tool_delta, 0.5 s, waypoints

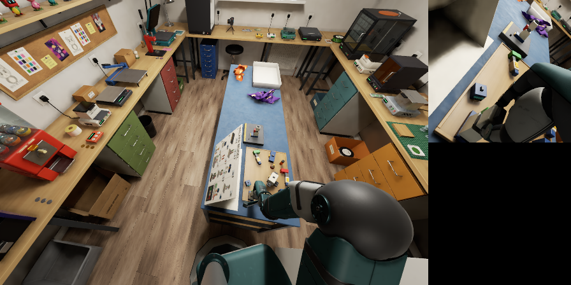R 216 781 218, -4 100 1, 23 0 97, 13, tips 16 26 124, 15 64 125, 7 44 71. Base. Head 77 55. Camera 1684, 0 82 57, 100 0 0

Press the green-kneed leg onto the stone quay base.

R492509499500500501496t500502500i500497500m500500500 B500500500
